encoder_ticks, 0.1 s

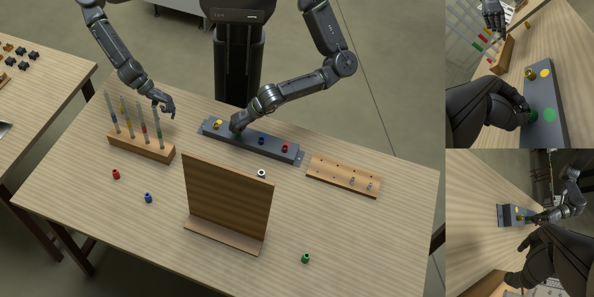R joints 75 77 -109 117 116 -22 -106, 420 -234 111, 53 12 -84, -22 98 0, 26, tips 13 13 104, 12 66 105, 6 37 62, -8 34 56, -18 33 50. L joints 38 37 -63 107 63 -58 -21, 421 35 71, 0 0 -100, -22 98 0, 3, tips 12 -31 104, 20 -46 105, 5 -48 105, -8 -35 49, -18 -34 45. Torso joints 809. Base. Camera 1362 63 1287, -57 -5 -82, -9 100 0
2901,2928,803,3374,3369,1795,838,26,13,13,104,12,66,105,6,37,62,-8,34,56,-18,33,50,2481,2465,1333,3265,2762,1387,1804,3,12,-31,104,20,-46,105,5,-48,105,-8,-35,49,-18,-34,45,809,0,0,2048

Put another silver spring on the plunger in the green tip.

2901,2928,803,3374,3369,1795,838,26,13,13,104,12,66,105,6,37,63,-8,34,56,-18,33,50,2482,2464,1333,3266,2761,1386,1805,1,12,-31,104,20,-46,105,5,-48,105,-8,-35,50,-18,-34,45,809,0,0,2048
